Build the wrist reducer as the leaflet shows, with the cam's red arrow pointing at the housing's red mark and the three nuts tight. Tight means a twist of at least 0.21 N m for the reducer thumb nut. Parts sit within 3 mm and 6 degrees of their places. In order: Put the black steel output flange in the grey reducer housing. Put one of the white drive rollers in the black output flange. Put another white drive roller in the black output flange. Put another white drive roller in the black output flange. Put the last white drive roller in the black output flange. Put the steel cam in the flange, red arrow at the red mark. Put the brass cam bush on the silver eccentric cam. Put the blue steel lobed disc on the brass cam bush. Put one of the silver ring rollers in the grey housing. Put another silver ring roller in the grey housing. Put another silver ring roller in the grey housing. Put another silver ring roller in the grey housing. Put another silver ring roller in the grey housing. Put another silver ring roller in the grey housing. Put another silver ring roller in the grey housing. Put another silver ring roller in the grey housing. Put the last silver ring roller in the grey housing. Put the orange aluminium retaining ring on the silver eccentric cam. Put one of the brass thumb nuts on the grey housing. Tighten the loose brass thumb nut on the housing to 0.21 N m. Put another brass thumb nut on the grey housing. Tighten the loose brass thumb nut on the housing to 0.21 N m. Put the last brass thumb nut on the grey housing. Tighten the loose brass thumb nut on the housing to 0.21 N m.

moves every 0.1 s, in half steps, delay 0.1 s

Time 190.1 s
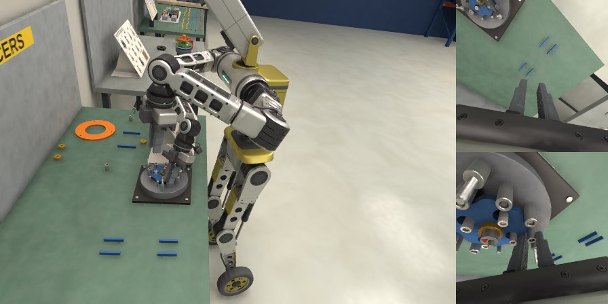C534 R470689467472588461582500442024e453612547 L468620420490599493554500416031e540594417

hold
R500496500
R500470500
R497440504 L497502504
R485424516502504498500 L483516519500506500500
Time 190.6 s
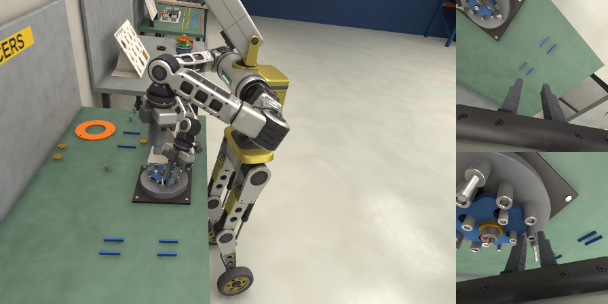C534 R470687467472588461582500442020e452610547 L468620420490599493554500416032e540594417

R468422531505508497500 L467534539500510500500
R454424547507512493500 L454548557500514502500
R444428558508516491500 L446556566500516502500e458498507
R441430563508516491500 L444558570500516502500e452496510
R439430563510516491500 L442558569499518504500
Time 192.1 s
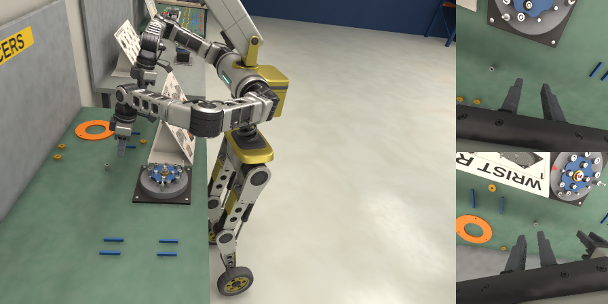C534 R433633518483598487554499416020e440584597 L428662469483599497515500401032e498601433

R484476607506516489500e516498586 L444558570501516504500
R482478609508516489500e521498582 L444558570500518502500
R482476609508516489500 L444558570500518502500
R482476609506516489500 L445558564499516504500
R484476607506516491500 L458554546499510504500
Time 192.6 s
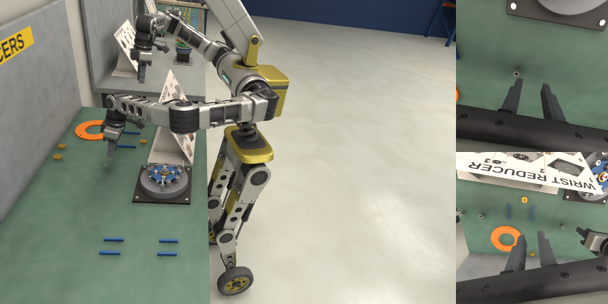C534 R428626547491599495540499408020e445585620 L413678488482598500499500400032e483610449

R485476605506516491500 L474548524500506502500
R487478593506514491500 L487530508
R488482575505512493500e524502536
R493490541
R498496514502502498500
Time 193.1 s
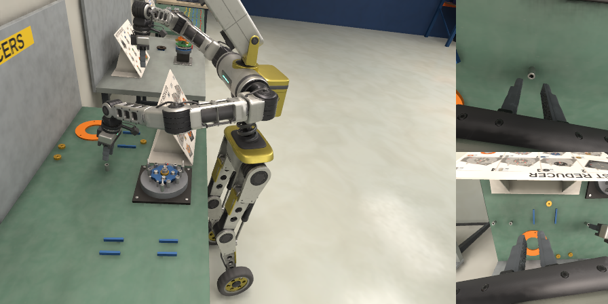C534 R424620573499600499527499404020e452588636 L406688495480598501494500400032e478617459

L500500498
hold
hold
hold
L496518501
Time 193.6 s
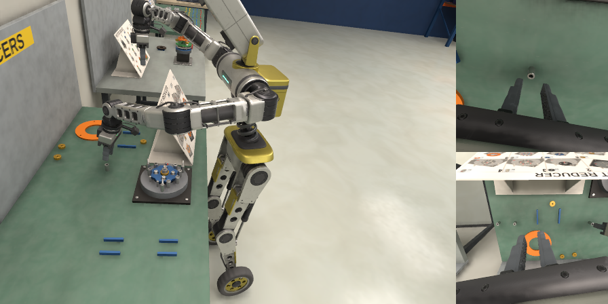C534 R424620574500600500527500404020e453587637 L406687494480598501494500400032e478617458

L493538503
L493544503
L491540503
L492534501
L494530501
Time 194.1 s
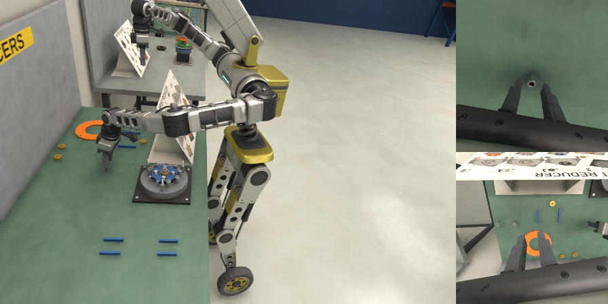C534 R424620574500600500527500404020e453587636 L405697495481598501494500400032e477622462

L496518499
hold
hold
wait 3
L500498500
L498498500
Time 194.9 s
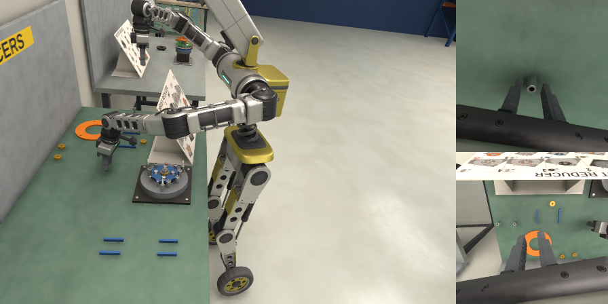C534 R424620574500600500527500404020e453587636 L404700495480598501494500400032e477624464

hold
hold
hold
L502500500500500500468
hold
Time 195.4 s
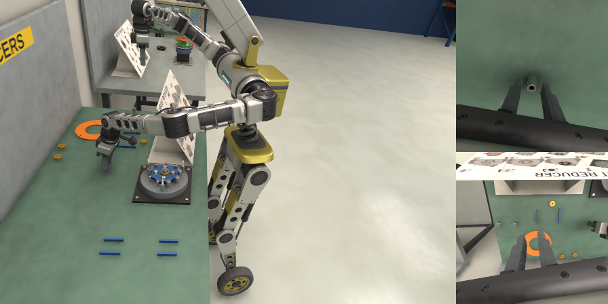C534 R424620574500600500527500404020e453587636 L404700495480598501494500400031e477624464

hold
hold
L502484500
L508458499
L521438493500496500500
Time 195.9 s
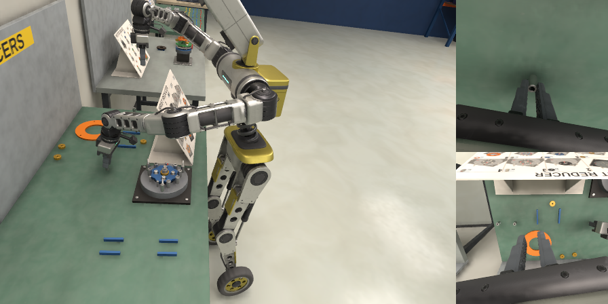C534 R424620574500600500527500404020e453587636 L404697495480598501494500400014e477624463

L541436484500490500500
L563446472500484500500
L581460461500476498500
L590468456500472498500
L595472455500470498500
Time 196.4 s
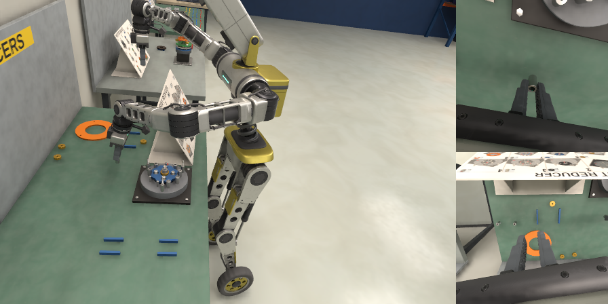C534 R424620574500600500527500404020e453588637 L420683488480598498508500400014e484613447

L595474455500470498500e562468433
L593474455500470498500
R500500500 L590476456500470498500
L586482457500470498500
L568502467500478498500
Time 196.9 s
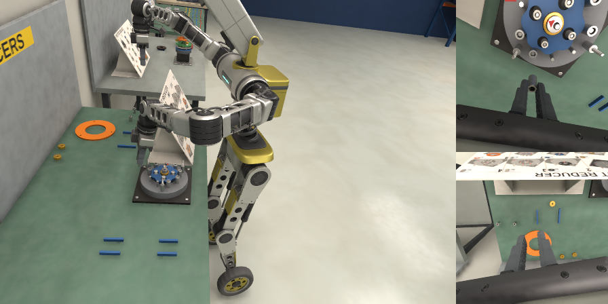C534 R424620574500600500527500404020e453588636 L444676477481598493535500406014e501605430

L537530482500490498500
L515540492
hold
hold
hold
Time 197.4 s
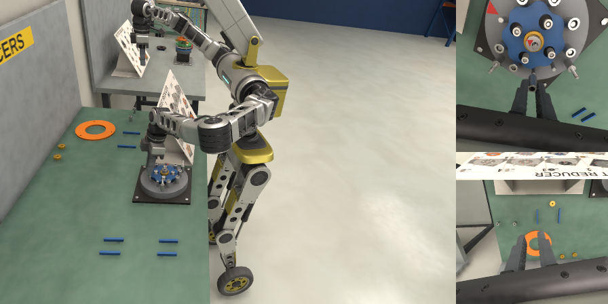C534 R424620574500600500527500404020e453588636 L451681473482598492541500409014e507607425

L502508500
L502514500
L502514500
L500512500500498502500
L500520500
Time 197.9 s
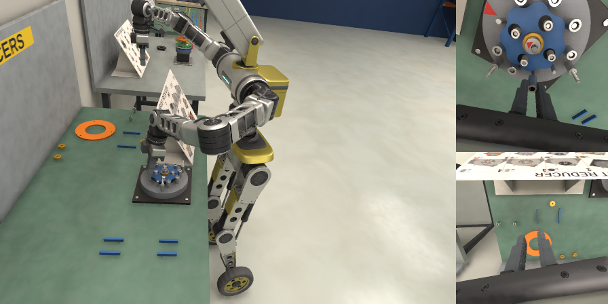C534 R424620574500600500527500404020e453588636 L452683473482598492542500409014e507608425

L500528500
L500528500
L500524500
L500514500
hold
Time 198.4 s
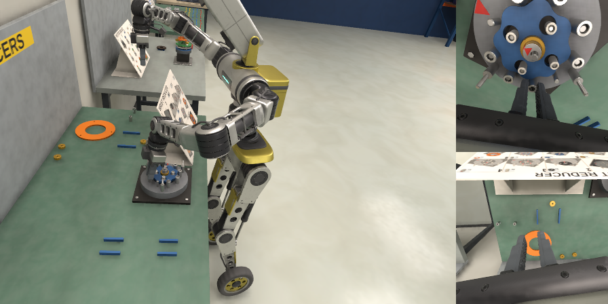C534 R424620574500600500527500404020e453588636 L452690473482598492542500409014e506612426

hold
R500500500500500500512 L500500500500502500510
L500500500500502500506
L500500500500500500500
hold
R488500498500506500500 L500486500
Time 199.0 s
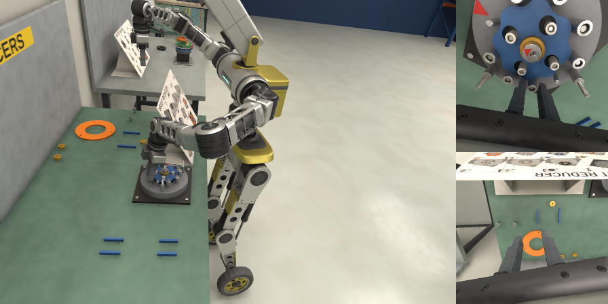C534 R424620574500600500527500404032e453588636 L452690473481598492542500409020e506612426

R464502494500516502500 L500458500
R447508491499526506500 L501434492e513462494
R438514494499532508500 L505422481500498498500
R439520500501536508500 L512420463
R443530503501536508500 L517424446500496498500
